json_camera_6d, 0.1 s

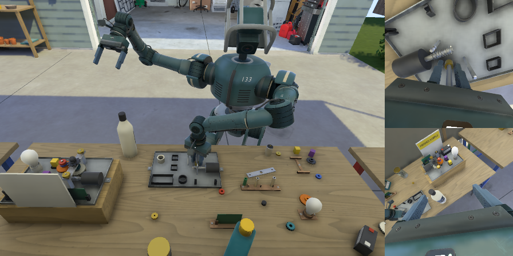R -364 -276 892, -31 94 -11, -91 -26 31, 110. L 21 154 964, -2 79 61, -83 -35 44, 29. Base. Camera 743, 2 -79 -61
{"right": {"position": [-0.364, -0.276, 0.892], "rotation": [-0.268, -0.197, -0.943, -0.912, -0.262, 0.314], "gripper": 0.110}, "left": {"position": [0.021, 0.154, 0.964], "rotation": [-0.562, 0.497, -0.662, -0.827, -0.354, 0.437], "gripper": 0.029}, "base": [0.000, 0.000, 0.000]}

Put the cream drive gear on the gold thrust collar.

{"right": {"position": [-0.364, -0.276, 0.892], "rotation": [-0.268, -0.198, -0.943, -0.912, -0.262, 0.314], "gripper": 0.110}, "left": {"position": [0.022, 0.126, 0.943], "rotation": [-0.562, 0.496, -0.662, -0.827, -0.354, 0.436], "gripper": 0.029}, "base": [0.000, 0.000, 0.000]}
